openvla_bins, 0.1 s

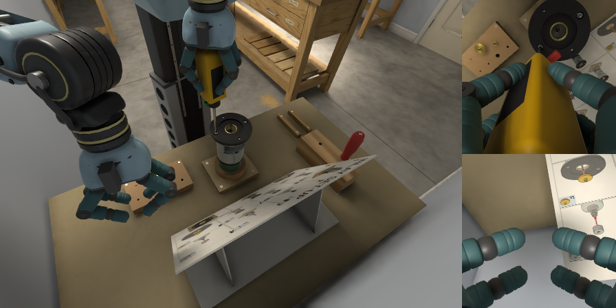R -144 90 362, 7 81 59, 96 -21 18, 18, tips 19 -17 109, 19 17 109, -19 17 109, -19 -18 109. L -36 -141 449, -2 60 80, 98 15 -9, 15, tips 20 14 129, 19 -17 130, -19 -19 130, -19 17 130. Base. Camera 1442, 2 -60 -80

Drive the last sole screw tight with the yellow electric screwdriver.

128 128 128 128 128 128 42 128 128 128 128 128 128 128 128 128 128 128 128 128 128 128 128 128 128 1 128 128 128 128 128 128 128 128 128 128 128 128 128 128 128
